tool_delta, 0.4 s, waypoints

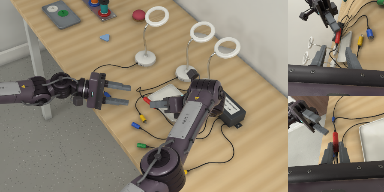R 78 1023 908, -75 52 40, 65 48 59, 13. L -17 1020 940, 99 11 -6, -12 96 -25, 45. Camera 1106, 3 74 68, 100 -4 0

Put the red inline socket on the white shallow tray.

R511532496472506497487 L473505474483489454500
